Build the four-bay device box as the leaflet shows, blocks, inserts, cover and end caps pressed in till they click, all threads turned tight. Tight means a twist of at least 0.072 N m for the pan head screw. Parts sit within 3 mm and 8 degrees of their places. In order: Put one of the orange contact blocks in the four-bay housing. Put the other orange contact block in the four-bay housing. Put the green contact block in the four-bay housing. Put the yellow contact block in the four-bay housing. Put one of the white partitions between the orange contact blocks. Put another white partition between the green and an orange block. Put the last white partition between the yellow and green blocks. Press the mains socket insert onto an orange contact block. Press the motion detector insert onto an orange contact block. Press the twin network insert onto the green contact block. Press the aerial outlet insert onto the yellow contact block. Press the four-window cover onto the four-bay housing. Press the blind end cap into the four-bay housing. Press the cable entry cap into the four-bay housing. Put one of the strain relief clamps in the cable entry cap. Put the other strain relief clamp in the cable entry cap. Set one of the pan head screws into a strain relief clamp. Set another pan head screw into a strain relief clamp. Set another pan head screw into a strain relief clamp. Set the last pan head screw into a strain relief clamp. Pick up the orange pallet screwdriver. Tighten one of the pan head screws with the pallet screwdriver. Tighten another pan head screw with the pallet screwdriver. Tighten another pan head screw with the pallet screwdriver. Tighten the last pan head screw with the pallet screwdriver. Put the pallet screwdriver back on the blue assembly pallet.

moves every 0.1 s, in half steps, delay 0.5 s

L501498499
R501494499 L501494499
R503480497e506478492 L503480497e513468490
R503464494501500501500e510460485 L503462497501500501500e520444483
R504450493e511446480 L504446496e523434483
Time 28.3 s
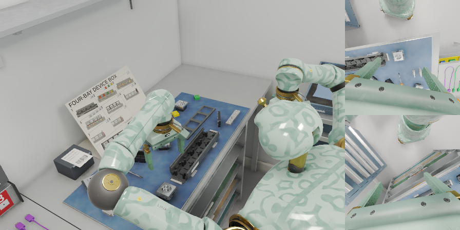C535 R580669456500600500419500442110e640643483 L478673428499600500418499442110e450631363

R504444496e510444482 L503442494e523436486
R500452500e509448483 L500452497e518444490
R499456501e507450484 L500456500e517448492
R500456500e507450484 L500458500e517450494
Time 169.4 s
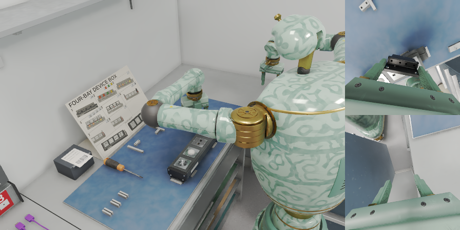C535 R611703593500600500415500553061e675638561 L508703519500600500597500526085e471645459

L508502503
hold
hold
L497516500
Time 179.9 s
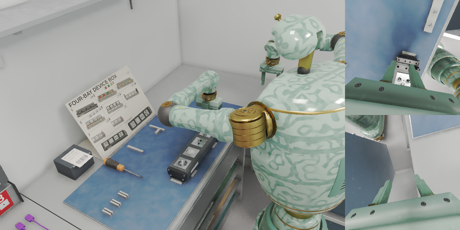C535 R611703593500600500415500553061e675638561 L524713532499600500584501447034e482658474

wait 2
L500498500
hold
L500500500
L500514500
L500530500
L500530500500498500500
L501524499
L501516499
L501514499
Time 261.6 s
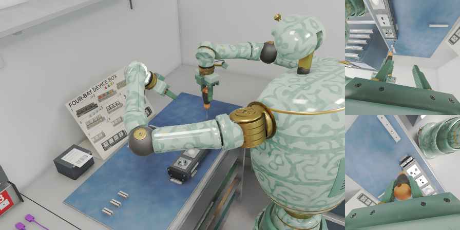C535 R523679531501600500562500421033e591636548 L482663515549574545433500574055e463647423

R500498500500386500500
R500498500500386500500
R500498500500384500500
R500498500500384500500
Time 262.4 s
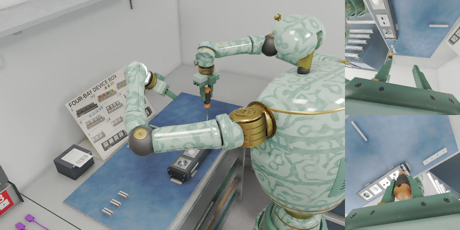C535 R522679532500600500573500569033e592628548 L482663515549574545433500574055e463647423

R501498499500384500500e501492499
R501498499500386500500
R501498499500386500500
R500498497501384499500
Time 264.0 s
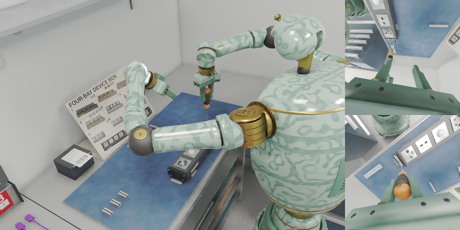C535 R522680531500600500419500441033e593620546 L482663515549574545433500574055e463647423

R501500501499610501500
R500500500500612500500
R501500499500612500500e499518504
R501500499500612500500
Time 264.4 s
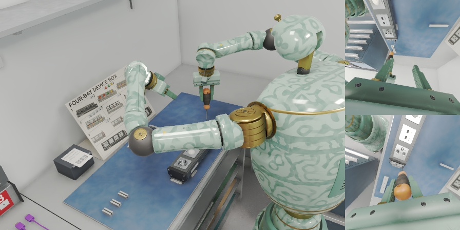C535 R522680531500600500400500506033e592622546 L482663515549574545433500574055e463647423

R504500501499612501500
R503500500499612501500
R503500497500612500500
R501500499499612499500
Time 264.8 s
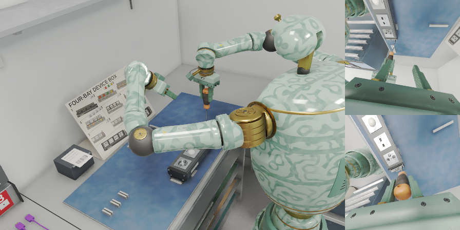C535 R522680532500600500436500577033e592624547 L482663515549574545433500574055e463647423

R503500500497612500500
R504500499499612501500
R504500496499612501500
R501500499497612500500e496524501
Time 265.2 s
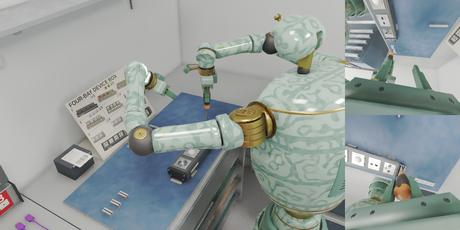C535 R522680532500600500511500599033e593627548 L482663515549574545433500574055e463647423

R501500499497614500500
R501500499497606500500
R503500497499570501500
hold
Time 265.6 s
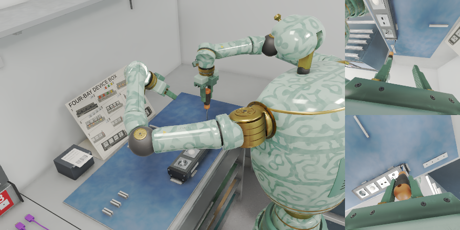C535 R522680532500600501580500560033e593629548 L482663515549574545433500574055e463647423

hold
R501500499497504500500
R501500499497502500500
R501500499497488500500
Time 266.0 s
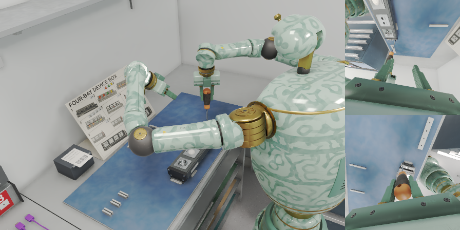C535 R523680532500600501599500487033e592633549 L482663515549574545433500574055e463647423

R500498497499474499500
R500486497499476499500
R504474493500488500500
R520472489499482501500
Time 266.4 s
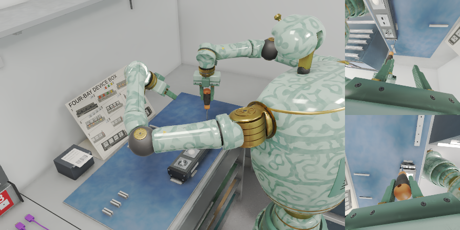C535 R523680532500600501597500476033e592634549 L482663515549574545433500574055e463647423

R531482480500466500500
R526492486500438500500
R511496494500414500500
R500498500499400499500
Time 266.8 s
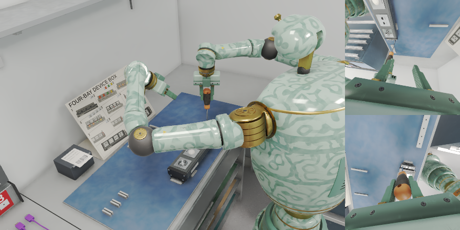C535 R523680532500600500599500488033e592633549 L482664515549574545433500574055e463647423

R497498497501398499500
R499498499500398500500e496490496
R499498499500396500500
R500498500500398500500
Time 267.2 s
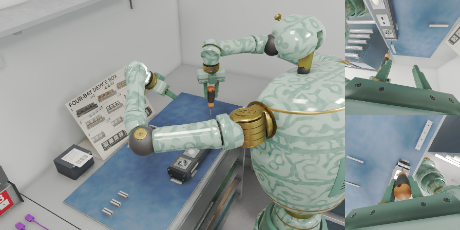C535 R527676529500600500599500514033e596629551 L483663515549574545433500574055e463647423

R500498500500396500500
R501498499500398500500
R500498500500398500500
R500498497500398500500
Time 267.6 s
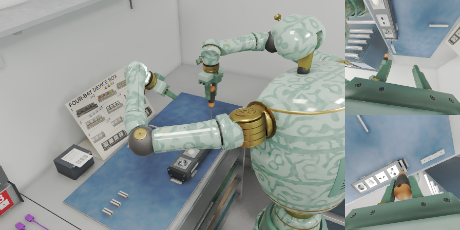C535 R527676529500600500564500576033e596626550 L482663515549574545433500574055e463647423

R500498497500396500500
R501498499500398500500
R503498500500404500500
R501498499500438500500
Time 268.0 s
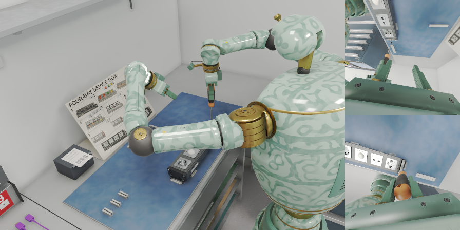C535 R527676529500600500495500600033e596623549 L482663515549574545433500574055e463647423

hold
hold
hold
R501508499e497512503
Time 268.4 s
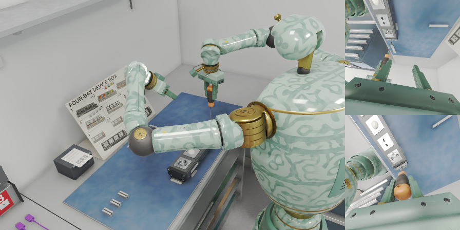C535 R527676529500600500429500570033e596620549 L482663515549574545433500574055e463647423

R501516499
R503520500
R501516501500506500500
R500508500500542500500
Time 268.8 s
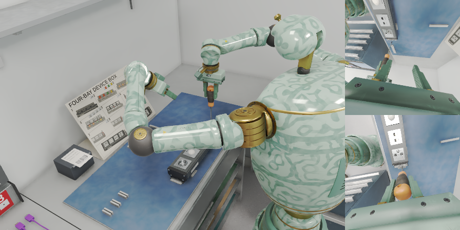C535 R527676529500600500412500548033e596619548 L482663515549574545433500574055e463647423

R500502500500580500500
R500502500500600500500
R500502500500604500500
R503502500500604500500
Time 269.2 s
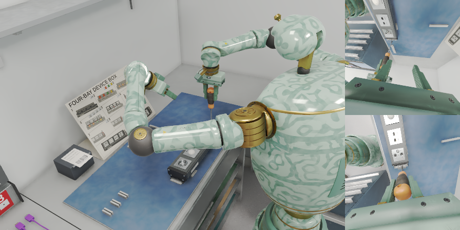C535 R527679529500600500413500549033e596622549 L482663515549574545433500574055e463647423

R503502500500604500500e504520507
R506502500499604501500
R506502500499604501500
R504502496500604500500
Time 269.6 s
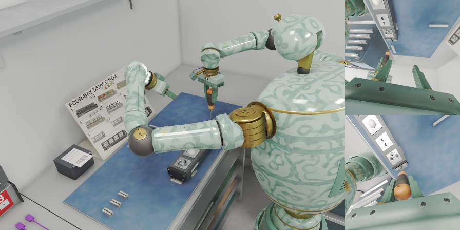C535 R527680529500600500445500583033e596623549 L482664515549574545433500574055e463647423

R503502497499604499500
R501502496499604499500
R503502497497606500500
R503502497497604500500e497526503
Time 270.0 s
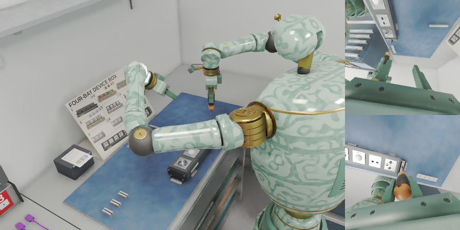C535 R527680529500600500517500599033e596626551 L482664515549574545433500574055e463647423

R503502497497604500500
R503502497497602500500
R501502496497604500500
R501502496497604500500
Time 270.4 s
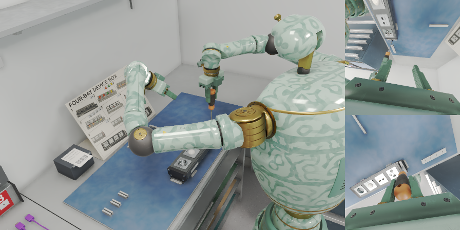C535 R527680529500600501580500560033e596629551 L482663515549574545433500574055e463647423

R501502496497604500500
R501502496497604500500e496532499
R501502493499596501500
R503502494499562501500
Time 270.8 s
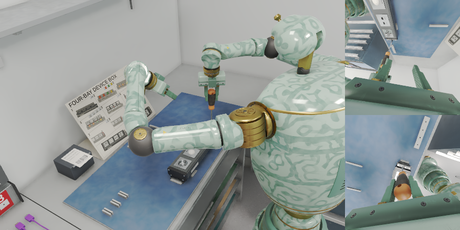C535 R528680529500600501599500488033e596633552 L482663515549574545433500574055e463647423

hold
hold
R499502499496500499500
hold
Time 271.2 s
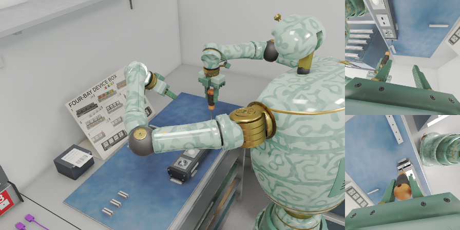C535 R528680529500600501564501423033e595638551 L482663515549574545433500574055e463647423

hold
R500494497
R503488494499490501500
R501488499497452500500
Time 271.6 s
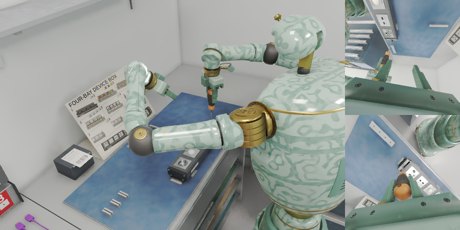C535 R528680529500600501541501409033e594640551 L482663515549574545433500574055e463647423

R501494499500410500500
R501498501500388500500
R501498501500386500500
R500498503500386500500
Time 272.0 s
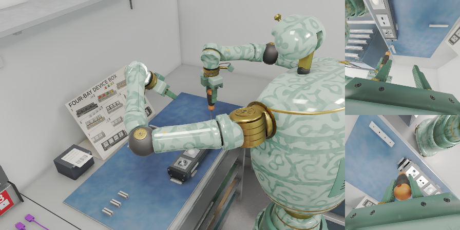C535 R527679529501600501540501408033e594640551 L482664515549574545433500574055e463647423

R499498501500386500500
R500498500500384500500e501484499
R500498500500384500500
R500498500500384500500
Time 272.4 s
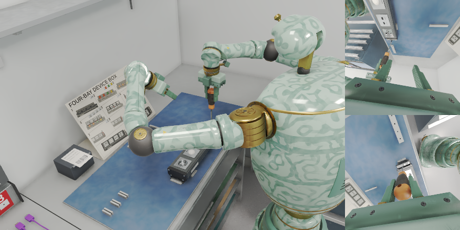C535 R528678528500600500582500442033e595635551 L482663515549574545433500574055e463647423

R499498501500384500500
R499498499500386500500
R499498499500384500500
R499498499500384500500
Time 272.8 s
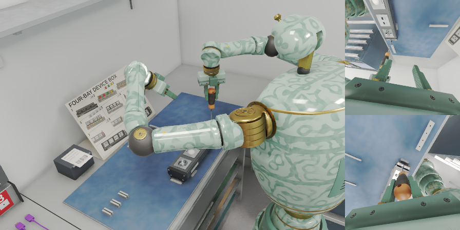C535 R527678529500600500598500522033e596631551 L482663515549574545433500574055e463647423

R501498499500386500500
R501498499500386500500e501492499
R501498499500386500500
R500498497500386500500
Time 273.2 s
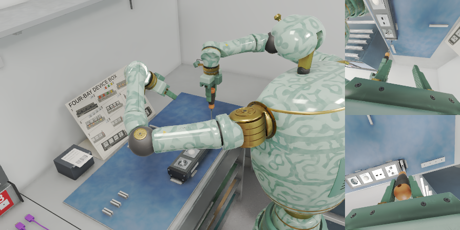C535 R527678529500600500549500587033e596627550 L482663515549574545433500574055e463647423

R501498499500384500500
R501498499500384500500
R501498499500384500500
R500498497501386499500
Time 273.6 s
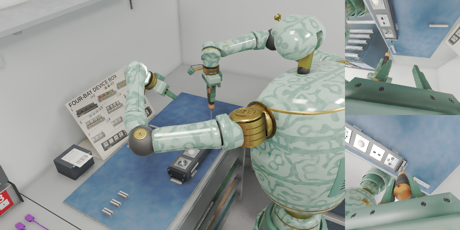C535 R527678529500600500468500595033e596623550 L482663515549574545433500574055e463647423

R501498496501384499500
R503498500500384500500
R504500501500392500500
R503504500500432500500
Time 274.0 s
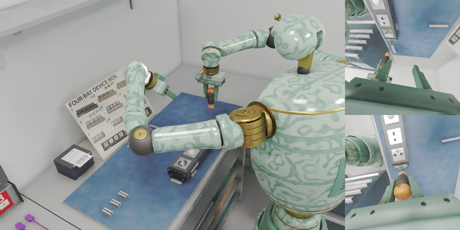C535 R527678529500600500408500539033e596621549 L482663515549574545433500574055e463647423

R501510499500482500500e499514504
R501510499500542500500
R499504499500588500500
R499502501499612501500
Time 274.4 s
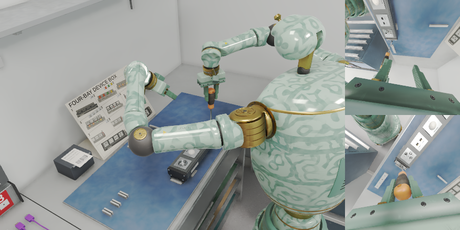C535 R527678528500600500409500458033e596618548 L482663515549574545433500574055e463647423

R499500501499616501500
R500500503499616501500
R500500497501616501500
R500500500500616500500
